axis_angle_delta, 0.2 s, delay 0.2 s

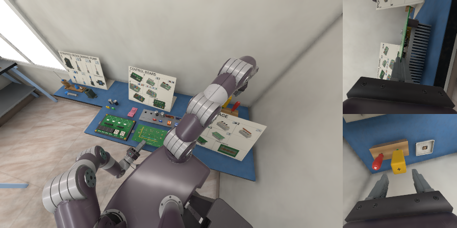R 39 -741 260, 8 -20 -98, 94 35 0, 65. L 302 -126 72, 8 -100 1, 1 -1 -100, 2. Base. Head -49 57. Camera -13 -55 847, 36 -40 -84, -75 -66 0

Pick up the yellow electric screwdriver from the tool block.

right position: 0.0 -0.1 -4.7; rotation: 0.04 0.03 -1.00 1.0
left position: 0.0 -0.1 -0.1; rotation: 0.63 -0.58 -0.52 0.3; gripper: 0.0
